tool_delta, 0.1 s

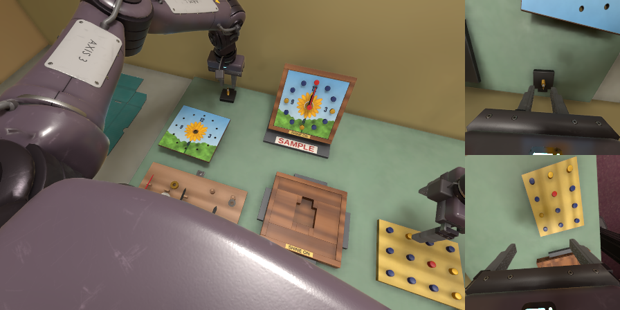R 428 508 143, 0 100 0, -49 0 -87, 110. L -18 574 630, 4 99 15, -97 0 25, 32. Base. Head 29 60. Camera 651, 0 86 50, 100 0 0

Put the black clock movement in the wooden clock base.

R500500500500500500500 L500502518500500500500 B500500500
